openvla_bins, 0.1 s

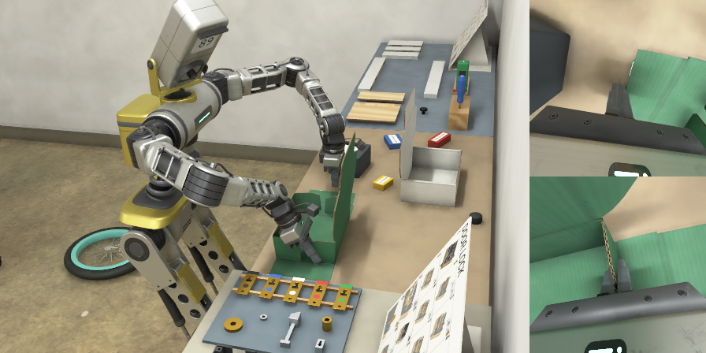R 137 214 1693, 55 80 24, -28 45 -85, 2. L 225 20 2042, 9 85 53, -28 53 -80, 0. Base. Camera 989, -6 -89 -46

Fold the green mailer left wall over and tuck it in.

128 128 128 128 128 128 0 128 128 128 128 128 128 0 128 128 128
